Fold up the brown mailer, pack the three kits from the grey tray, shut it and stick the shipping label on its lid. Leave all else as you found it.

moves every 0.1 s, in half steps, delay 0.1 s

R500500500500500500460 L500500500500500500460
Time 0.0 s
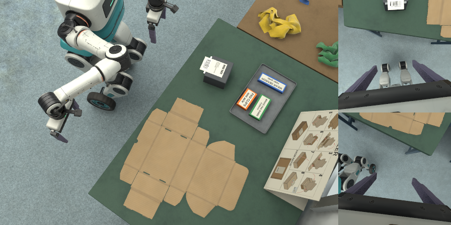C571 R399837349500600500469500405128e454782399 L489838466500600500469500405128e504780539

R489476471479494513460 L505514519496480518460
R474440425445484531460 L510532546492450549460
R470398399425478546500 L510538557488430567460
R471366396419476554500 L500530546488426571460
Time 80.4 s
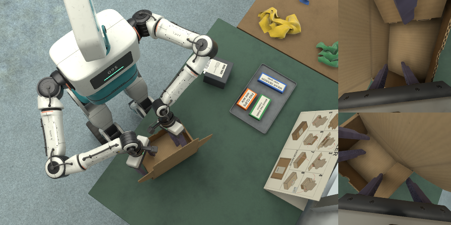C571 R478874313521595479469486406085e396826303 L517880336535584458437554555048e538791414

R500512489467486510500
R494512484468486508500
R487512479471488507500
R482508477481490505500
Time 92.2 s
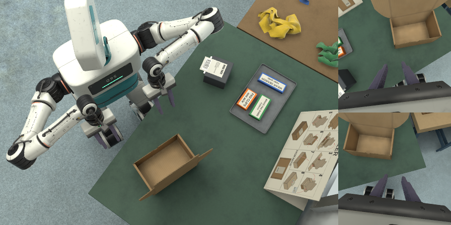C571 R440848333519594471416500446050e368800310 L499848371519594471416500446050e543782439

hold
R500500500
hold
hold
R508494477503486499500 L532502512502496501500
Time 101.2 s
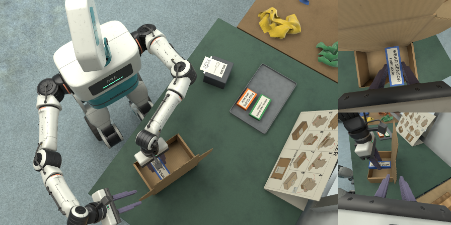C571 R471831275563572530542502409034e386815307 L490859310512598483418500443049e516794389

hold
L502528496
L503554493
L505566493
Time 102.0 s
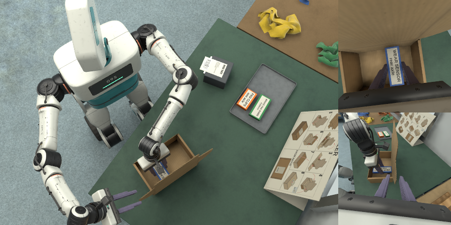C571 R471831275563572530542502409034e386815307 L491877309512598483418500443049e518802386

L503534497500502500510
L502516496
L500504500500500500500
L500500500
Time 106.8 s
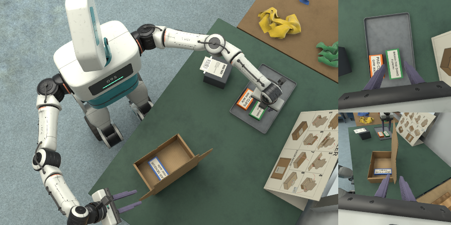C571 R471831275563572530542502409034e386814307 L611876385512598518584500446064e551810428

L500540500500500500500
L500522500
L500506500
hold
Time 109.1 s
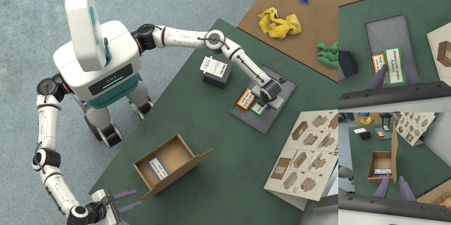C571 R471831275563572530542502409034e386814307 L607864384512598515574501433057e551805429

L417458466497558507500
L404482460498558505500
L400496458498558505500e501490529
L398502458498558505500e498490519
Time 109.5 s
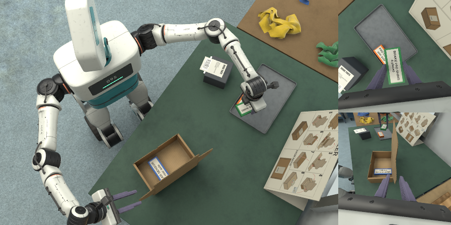C571 R471831275563572530542502409034e386814307 L589856376513599507538502407057e551799439

L399502456497558503500e498492510
L399502456497558503500e498494504
L399502456497558503500e498494495
L401504452497558501500e496494485
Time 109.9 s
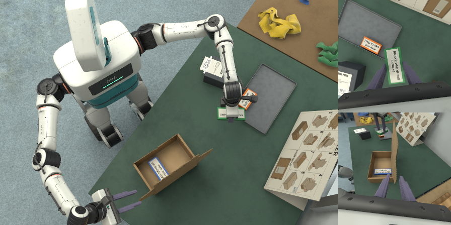C571 R471831275562572530542502409034e386814307 L567856367513599499494500400057e550797442

L404504449496558498500e493494475
L406502446496558498500e491492466
L407502444497558497500e490492458
L411504439496558494500e486492452
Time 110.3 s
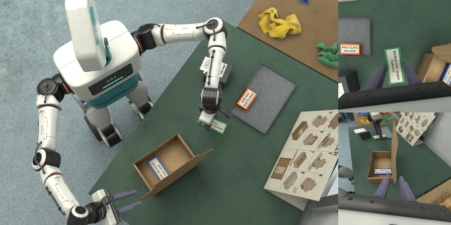C571 R471831275563572530542502409034e386814307 L546857355512599491451498413057e549795437

L413506435496556494500e482492446
L414504432498548495500e475492437
L416504428497536497500e469492427
L415506421498520499500e457492418
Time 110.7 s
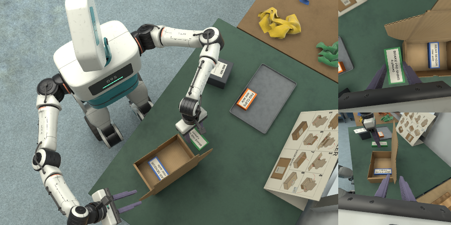C571 R471831275563572530542502409034e386814307 L526858341512598485421500439057e544793424

L415506419
L420506423
L434506436
L462504462
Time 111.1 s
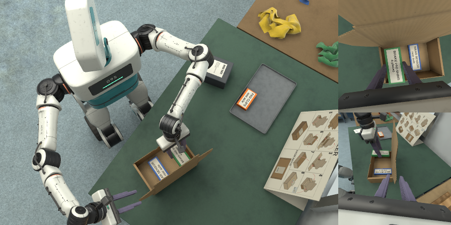C571 R471831275562572530542502409034e386814307 L508859324512598484418500443057e533792405

hold
hold
hold
L500498500498500499500
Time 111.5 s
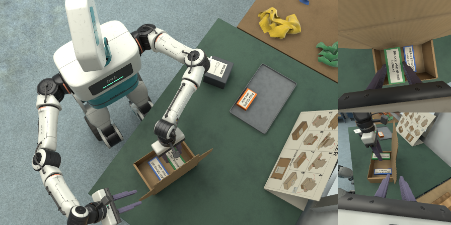C571 R471831275563572530542502409034e386814307 L505860321512598483418500443057e529793400

hold
L503514499
L504540495e502512495
L505560493e504520491
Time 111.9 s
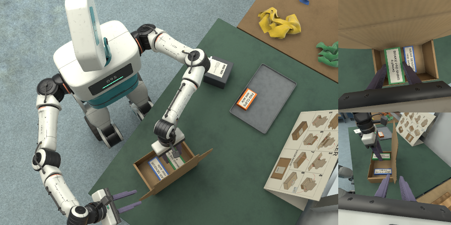C571 R471831275563572530542502409034e386814307 L506862320512598483418500443057e530794400

L502564495e505526489
L501562498e506526492
L501556498e505524493
L503548499e503522493
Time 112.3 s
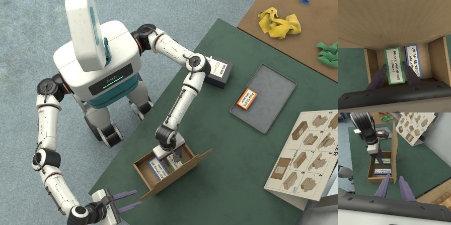C571 R471831275563572530542502409034e386814307 L506876319512598483418500443057e531799398

L503538497e501518492
L502526496500500500510
L501510498
hold
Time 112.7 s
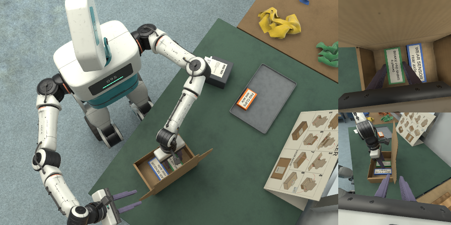C571 R471831275563572530542502409034e386814307 L507883319512598483418500443059e531803397

hold
hold
hold
L499444502
L501388507
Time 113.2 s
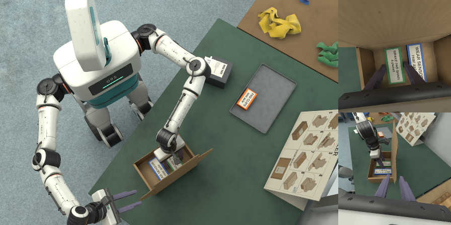C571 R471831275562572530542502409034e386814307 L507879319512598483418500443067e531801397

L520376524e505444537
L543402545502504501500e523456556
L572442564504520502500e549484578
L593478578504536502500e566510594
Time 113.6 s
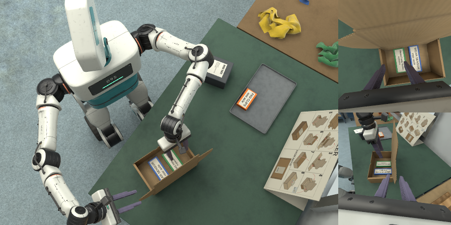C571 R471831275563572530542502409034e386814307 L516857328511598483414500448067e537792410

L601496584504544502500e563522600
L600500585504544500500e553528598
L600502585504544500500e543532595
L603502584504544500500e533532589
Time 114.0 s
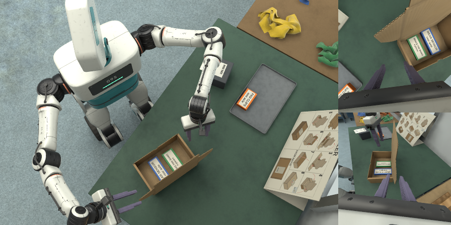C571 R471831275563572530542502409034e386814307 L535857344505598482403500475067e547797427

L603500584504544500500e524532585
L601500584502544501500e516530577
L601500584500544500500e511528570
L601500584500544500500e506526562
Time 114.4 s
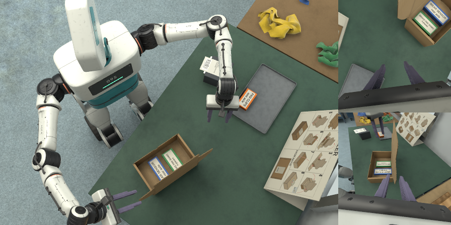C571 R471831275563572530542502409034e386814307 L558857363498598483400499509067e553804446

L601500584500546500500e502524551
L601502584498546499500e501520538
L601506584498544499500e500514526
L597514582498542499500e501512513
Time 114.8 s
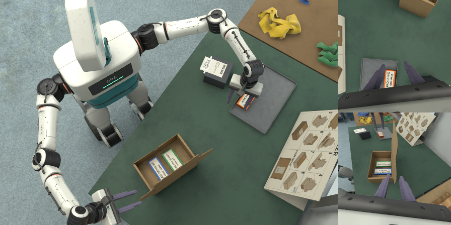C571 R471831275563572530542502409034e386814307 L580857382491598483409499541067e554809458

L585534570498532499500e501514507
L566548553498520499500
L537532529499510497500
L512510507
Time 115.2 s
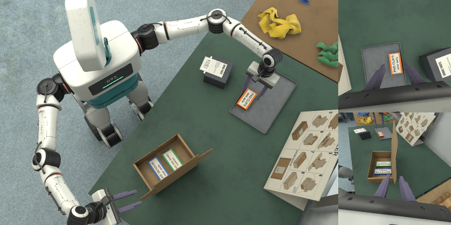C571 R471831275563572530542502409034e386814307 L597864396486598483420499559067e554813460

hold
hold
hold
L500500500
L498514499
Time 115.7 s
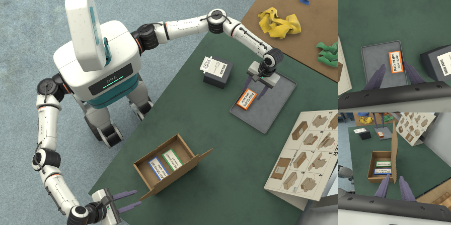C571 R471831275563572530542502409034e386814307 L597865396487598483420500560067e554813460

L493540497500498500500
L493558497
L495556498500498500500
L498548499
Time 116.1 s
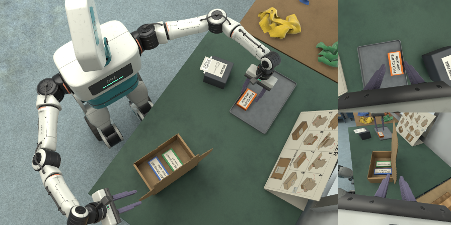C571 R471831275563572530542502409034e386814307 L596872396488598483419500559067e554816462

L500540500
L500526500
L500510500
hold
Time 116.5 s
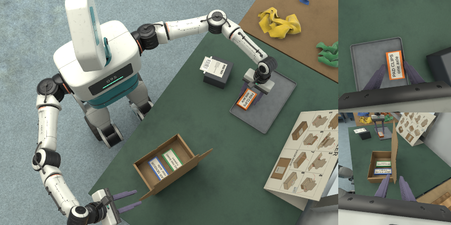C571 R471831275563572530542502409034e386814307 L596881395488598483419500559067e554818463

hold
L500500500500500500497
hold
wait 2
L500500500500500500497
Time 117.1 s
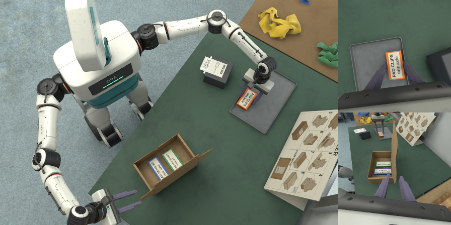C571 R471831275563572530542502409034e386814307 L596881395488598483419500559064e554819463

hold
L500500500500500500497
hold
L500500500500500500497
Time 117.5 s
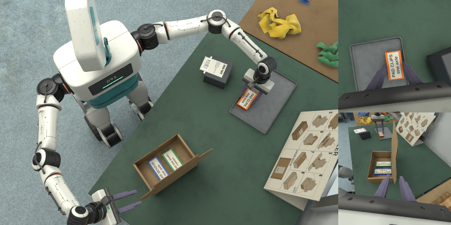C571 R471831275563572530542502409034e386814307 L596881395488598483419500559058e554819463

hold
L500500500500500500497
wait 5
L498446499500496500500
L493392495502488501500e499466488
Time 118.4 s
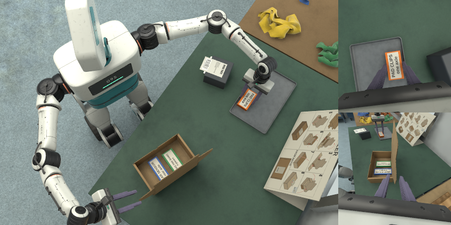C571 R471831275563572530542502409034e386814307 L596881395488598483419500559054e554819463

L475378478503474499500e497456488
L452398459505462498500
L429438443504456500500
L412472427503454499500
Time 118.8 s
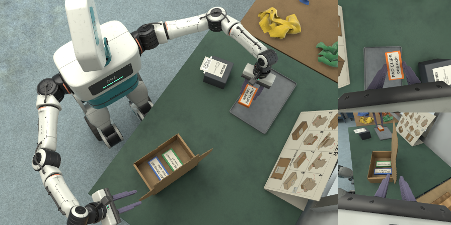C571 R471831275563572530542502409034e386814307 L590858391492598483410500543054e554811461

L405494419503454499500
L403502418502454501500e499478462
L403506418499454502500e497474457
L401504417497454501500e495474446
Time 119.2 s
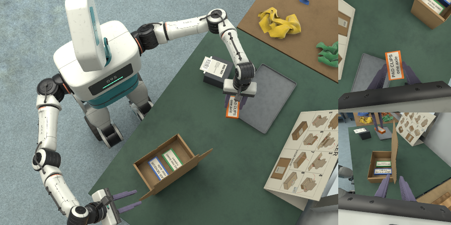C571 R471831275563572530542502409034e386814307 L568855372500599484400501505054e553806453

L400506419497454501500e493474436
L402506420497454501500e487470425
L403504418497454501500e480468417
L403504418496454500500e472470409
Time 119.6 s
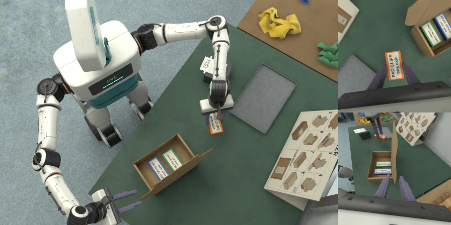C571 R471831275562572530542502409034e386814307 L549856356506598483403501475054e552801441

L403504418496458500500e464472408
L402504420496462500500e456474406
L403504418496476500500e450482406
L405504419e444490408
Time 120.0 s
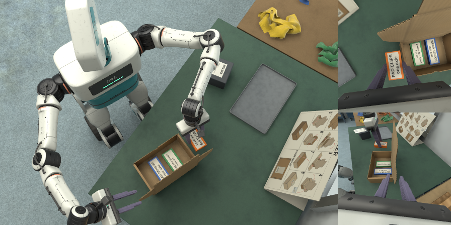C571 R471831275562572530542502409034e386814307 L527857338512598484416501445054e543794420

L410502426e442494418
L423502436e445498432
L455502463
L485500489
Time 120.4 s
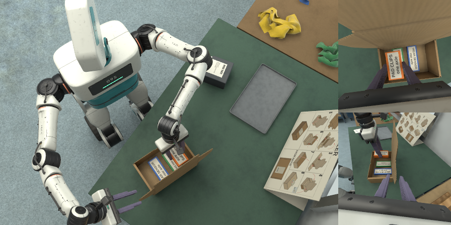C571 R471831275563572530542502409034e386814307 L506858321512598484418501443054e529793400

hold
hold
hold
hold
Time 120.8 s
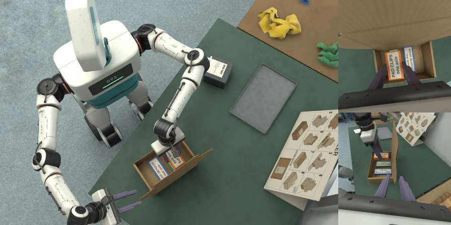C571 R471831275563572530542502409034e386814307 L505858321512598483418500443054e529793400

L504530495
L506562492
L505574493
L503564497
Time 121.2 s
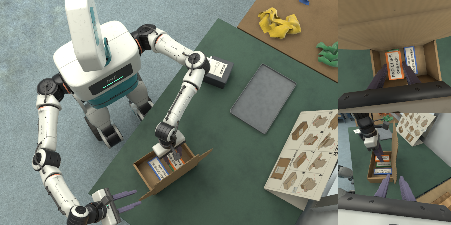C571 R471831275563572530542502409034e386814307 L506866319512598483418500443054e530796399

L503552497
L502540495500500500511e501514494
L502522496e499504497
L500506500
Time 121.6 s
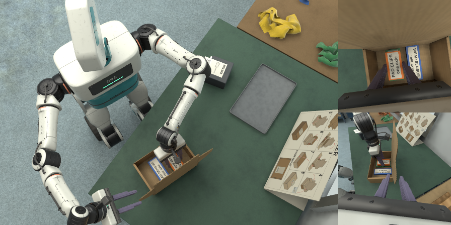C571 R471831275563572530542502409034e386814307 L507877319512598483418500443055e531801397

hold
hold
hold
L499448502
L499400506500502500500
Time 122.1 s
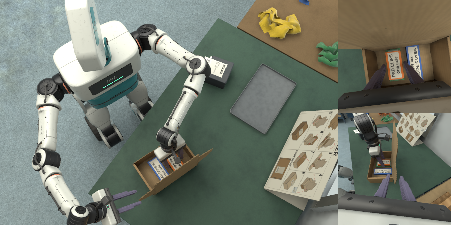C571 R471831275563572530542502409034e386814307 L507877319512598483418500443065e531801397

L510392517498512504500e507456534
L524410530497524507500
L544430539492538509500
L557450545488552512497
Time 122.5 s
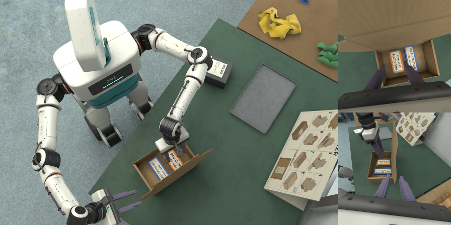C571 R471831275563572530542502409034e386814307 L509856322508598481413497450065e534794405

L563460545484558512500
L565464546482558512500
L565464546479556508500e541532581
L567462542477556507497e531528575
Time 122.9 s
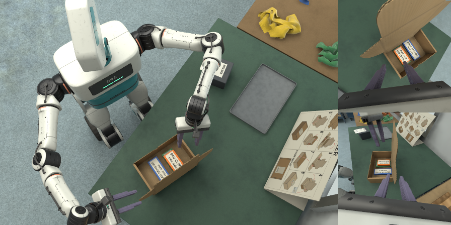C571 R471831275563572530542502409034e386814307 L525845334486594468401484496062e549801429

L567460536473556506500
L568460525470554504497
L559458491468552503500
L545460457467552501497
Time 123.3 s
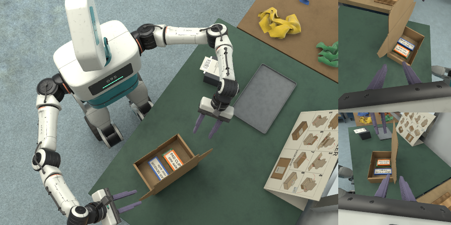C571 R471831275563572530542502409034e386814307 L537837340469586459408483535056e553806437

L524476434463548499500
L511490430465542500497
L504496456478524499500
L498498484492508499497
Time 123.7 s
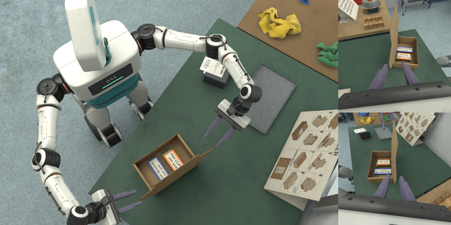C571 R471831275563572530542502409034e386814307 L544831329451573453427495568050e550810424

L499500497
L501502498498500499497
hold
L500500500500498500497
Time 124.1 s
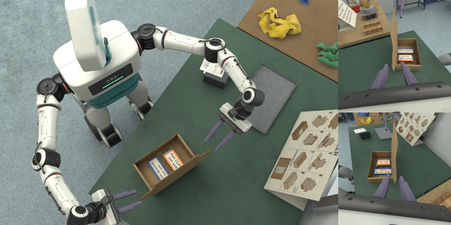C571 R471831275563572530542502409034e386814307 L544831326449572452430498571044e550810422

hold
L500500500501500498497
hold
R502502501500500500496 L498500499500500500496
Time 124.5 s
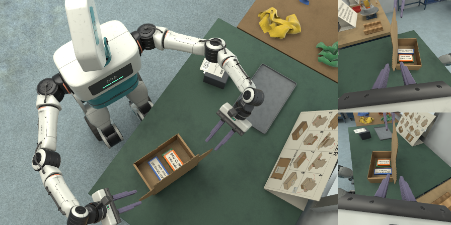C571 R471831275563572530542502409034e386814307 L544831326450572452429498571038e550810423

R509510504 L492510492
R518520510 L487520485502500501496
R521526511 L485524480
R520526509502500501496 L485526480502502501496e495504491
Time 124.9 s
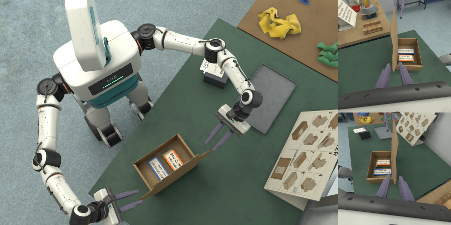C571 R473833276563572530542502409030e386816307 L543833325450572452430498571030e550811422

R520524509 L484526482
R519524511500500500496 L486522483499500502496
R512516507 L491514490
R504504502500500500496 L497504497500500500496
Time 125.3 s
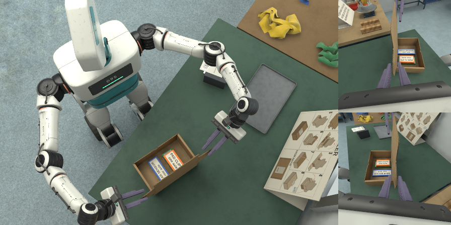C571 R478839278562572531542503409022e387820306 L539839320449572453430497571022e549813419

hold
R500498500500500500496 L500500500500500500496
hold
R500500500500500500496 L502500501500500500496
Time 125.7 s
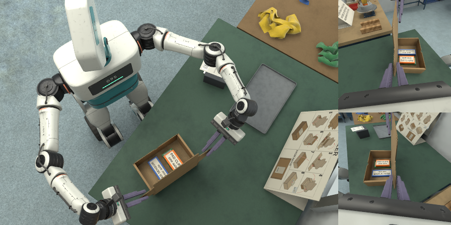C571 R478839278562572531542503409014e387819306 L539839320449572453430497571014e549813419

hold
R500500500500500500497 L500500500500500500497
hold
R499500502500500500497 L500500500500500500497
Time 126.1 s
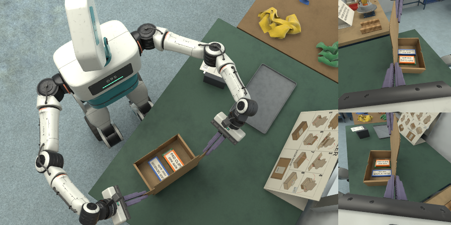C571 R478839278562572531542503409005e387819306 L539839320449572453430497572005e549813419

hold
R500500500499504502500 L500500500501496498500
R498502505498522504500 L496502505502478496500
R494502513496540505500 L489502510503460493500
